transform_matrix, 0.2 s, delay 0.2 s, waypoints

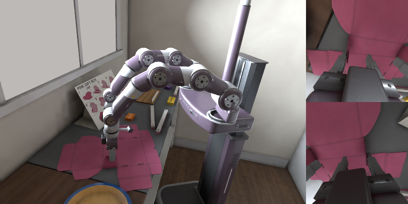R 548 -76 866, 0 11 -99, -2 -99 -11, 60. L 550 96 866, -1 -11 -99, -2 -99 11, 60. Base. Camera 570 876 1529, -23 -87 -44, -97 23 7
right matrix: 1.000 -0.015 -0.002 0.548 -0.015 -0.994 0.109 -0.076 -0.003 -0.109 -0.994 0.866; gripper: 0.060
left matrix: 1.000 -0.019 -0.007 0.550 -0.020 -0.994 -0.108 0.096 -0.005 0.108 -0.994 0.866; gripper: 0.060
base: 0.000 0.000 0.000

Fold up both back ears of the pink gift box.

right matrix: 1.000 -0.016 -0.004 0.548 -0.015 -0.986 0.168 -0.056 -0.007 -0.168 -0.986 0.831
left matrix: 1.000 -0.018 -0.012 0.550 -0.020 -0.988 -0.152 0.078 -0.009 0.152 -0.988 0.828; gripper: 0.059
